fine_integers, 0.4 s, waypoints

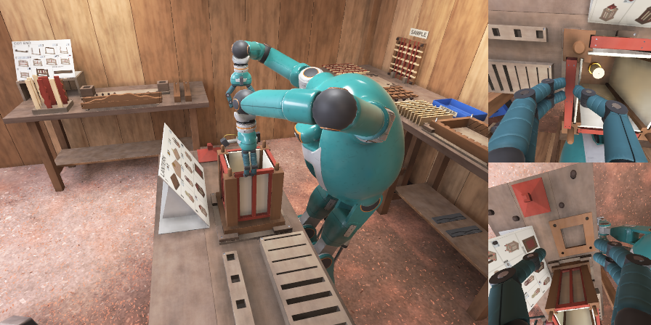R 357 -278 286, 0 1 -100, -99 15 0, 73, tips 0 -46 146, 12 45 146, -12 45 146. L 424 169 226, -3 5 -100, 1 -100 -5, 8, tips 0 13 144, 12 -12 146, -12 -12 146. Base. Camera 599 964 766, -17 -83 -53, -98 20 -1
35732,-27757,28592,-20440,23811,106,7324,0,-4564,14557,1151,4460,14625,-1152,4480,14619,42399,16898,22637,-30877,-121,412,781,0,1306,14401,1152,-1183,14584,-1151,-1187,14598,0,0,0

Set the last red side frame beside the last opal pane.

37684,-25632,22222,-20897,23437,111,7371,0,-4588,14506,1151,4495,14626,-1152,4517,14590,42321,17688,26139,-30882,-125,412,1590,0,1771,14437,1152,-1673,14605,-1151,-1670,14628,-11,-4,1
